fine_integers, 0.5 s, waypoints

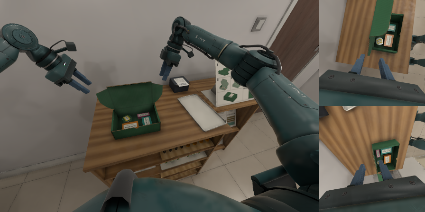R 606 -175 236, 0 34 -94, -100 0 0, 40. L 580 169 245, 16 -43 -89, -98 4 -19, 42. Base. Head -15 42. Camera 110 -22 499, 72 -19 -67, -26 -97 0
60639,-17463,23591,-20329,20347,3483,3985,58030,16891,24477,19584,-21269,6451,4184,0,0,0,-2614,7339

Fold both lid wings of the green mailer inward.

60685,-17448,23594,-20347,20328,3451,3985,59652,17026,24010,20189,-20344,3905,4184,-18,-4,1,-2611,7339
